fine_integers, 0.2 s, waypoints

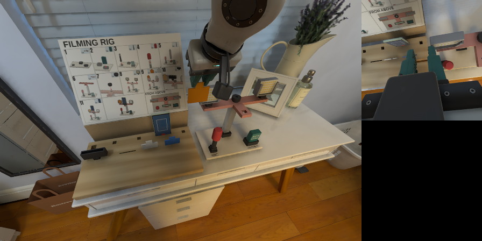R 868 173 1073, 55 17 -81, 30 -96 0, 23. Base. Head 4 44. Camera 524 200 1255, 71 5 -70, 7 -100 0
86849,17310,107311,-28753,-4335,-9199,2285,0,0,0,667,7719

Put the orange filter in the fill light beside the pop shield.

88010,13778,109371,-28761,-4321,-9196,7,-4,2,-1,678,7725
